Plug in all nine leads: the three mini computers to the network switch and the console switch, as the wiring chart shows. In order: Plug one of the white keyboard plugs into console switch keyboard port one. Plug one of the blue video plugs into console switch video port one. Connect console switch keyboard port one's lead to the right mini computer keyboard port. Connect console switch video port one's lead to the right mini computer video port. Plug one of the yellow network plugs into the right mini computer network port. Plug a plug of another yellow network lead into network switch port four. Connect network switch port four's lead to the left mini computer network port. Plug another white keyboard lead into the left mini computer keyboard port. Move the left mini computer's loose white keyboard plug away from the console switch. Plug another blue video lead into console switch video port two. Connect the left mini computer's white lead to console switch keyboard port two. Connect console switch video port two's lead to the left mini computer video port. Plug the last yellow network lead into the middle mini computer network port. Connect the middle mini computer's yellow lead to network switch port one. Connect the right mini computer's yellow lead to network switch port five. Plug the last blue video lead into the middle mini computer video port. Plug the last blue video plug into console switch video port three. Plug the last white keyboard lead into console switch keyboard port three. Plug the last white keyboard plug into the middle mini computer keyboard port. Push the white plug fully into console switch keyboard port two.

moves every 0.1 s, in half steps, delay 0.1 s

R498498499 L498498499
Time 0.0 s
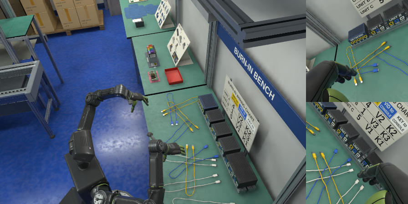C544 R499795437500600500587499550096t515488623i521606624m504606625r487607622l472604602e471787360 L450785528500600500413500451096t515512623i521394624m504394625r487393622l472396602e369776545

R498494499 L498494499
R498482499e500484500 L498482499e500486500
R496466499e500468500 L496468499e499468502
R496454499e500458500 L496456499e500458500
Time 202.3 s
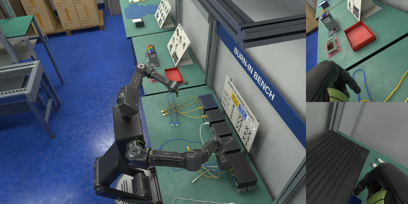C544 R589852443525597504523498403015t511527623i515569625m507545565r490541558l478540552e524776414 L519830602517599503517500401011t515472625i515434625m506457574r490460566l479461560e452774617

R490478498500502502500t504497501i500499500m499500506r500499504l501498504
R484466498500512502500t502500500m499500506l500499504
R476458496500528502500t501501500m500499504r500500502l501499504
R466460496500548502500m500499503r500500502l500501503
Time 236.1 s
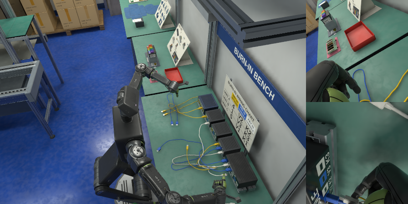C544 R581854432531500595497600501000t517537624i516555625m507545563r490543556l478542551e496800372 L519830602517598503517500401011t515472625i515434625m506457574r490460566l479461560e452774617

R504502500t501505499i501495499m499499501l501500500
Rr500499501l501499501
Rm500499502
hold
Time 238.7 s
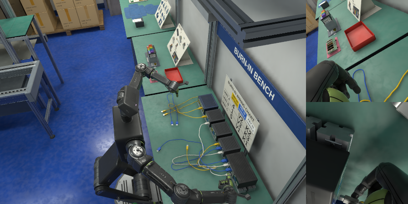C544 R587854433519506598491599496000t516536624i516556626m507544565r490542557l478541552e506801382 L519830602517598503517500401011t515472625i515434625m506457574r490460566l479461560e452774617

R506496502
R504498500
R504498500
Rt502506498i501492497
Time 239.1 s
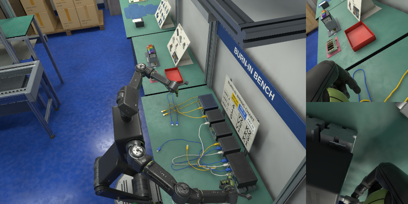C544 R588854433519506598491599496000t516536624i516556626m507544565r490542557l478541552e507801383 L519829602517598503517500401011t515472625i515434625m506457574r490460566l479461560e452774617

R500496502t503508497i501491496m500500499
R500496502t503509497i501490496r500501499l500501499
Rt503511497i502489496m500501498
Rt503512496i502488495
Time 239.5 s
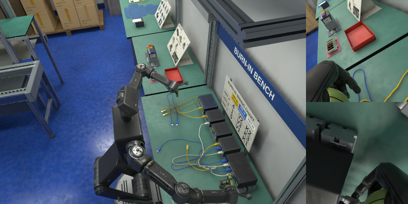C544 R588854433519506598491599496000t516537624i516556625m507544564r490543557l478541551e507801383 L519829602517598503517500401011t515472625i515434625m506457574r490460566l479461560e452774617

Ri502487495r500500499
hold
Rt503515494i503484493
Rt504525489i505475488m500500501
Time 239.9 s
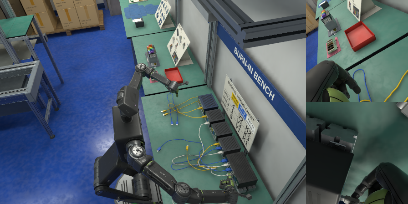C544 R588854433519506598491599496000t516537624i516556625m507545563r490543556l478542551e507801383 L519829602517598503517500401011t515472625i515434625m506457574r490460566l479461560e452774617

R502498502t505529487i506471485
R504498502500500502500t505529486m499500500
R506496502498502504500i506471484m500500499
R508494502498502504500
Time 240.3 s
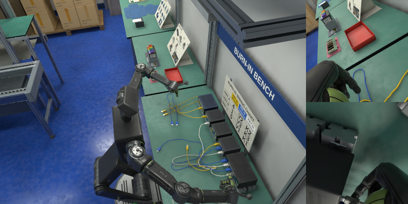C544 R588854433519507598489599495000t515538623i516556625m506545563r490543556l478542551e508801384 L518829602517598503517500401011t515472625i515434625m506457574r490460566l479461560e452774617

R510494504500502504500
R514494504500504504500
R514494504
R512492504500502502500t508527487
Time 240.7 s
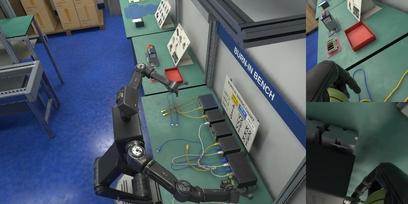C544 R589854433520508598486599495000t513539623i516556625m507545563r490543556l478542551e510801386 L518829602517598503517500401011t515472625i515434625m506457574r490460566l479461560e452774617

R512490506500504504500
R514490506500504504500
R514490506500504502500t510526487
hold
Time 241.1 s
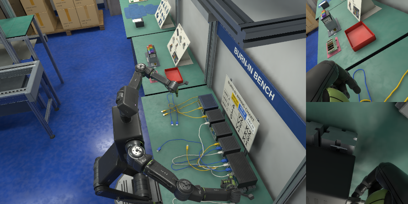C544 R590854433521510597482598494000t513539623i516556625m507545563r490543556l478542551e511801388 L518829602517598503517500401011t515472625i515434625m506457574r490460566l479461560e452774617

hold
hold
R506496500502500492500t508520492i505476489
R504498500502498486500t502507498i501491497
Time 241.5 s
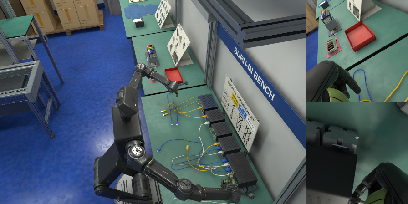C544 R590854434521509597484598494000t514539623i516556625m507545563r490543556l478542551e511801388 L518829602517598503517500401011t515472625i515434625m506457574r490460566l479461560e452774617

R502498500502498486500t500499500i500501500
R500500500502498488500t500497500i500503500
R498500500502498492500t500496500i499505500
R494500498502498494500
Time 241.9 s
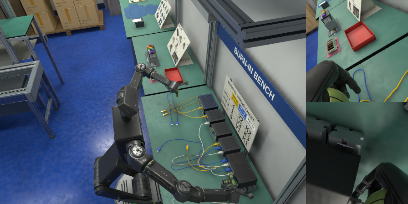C544 R591854434519506598492600495002t513535623i516559625m507545563r490543556l478542551e509802386 L519830602517599503517500401011t515472625i515434625m506457574r490460566l479461560e452774617

R494498492
R494496484t501498500i500501500m500499503r500499502l500499502
R490494472m500498504r500498503l501498504
R488490462496500500500t501498501m500497505r500498506l500499503
